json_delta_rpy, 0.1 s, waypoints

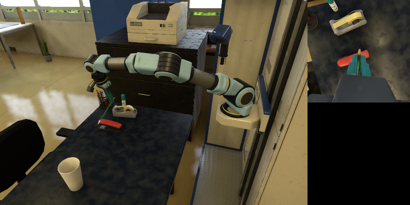R 294 -772 199, -27 7 -96, 32 95 -2, 6. Camera 1123 -205 783, -79 -30 -53, -34 94 -4

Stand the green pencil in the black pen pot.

{"arm": {"position": {"x": -32.0, "y": -26.5, "z": 27.0}, "rotation": {"roll": 3.1, "pitch": 9.6, "yaw": 9.0}, "grip": 0.00}}
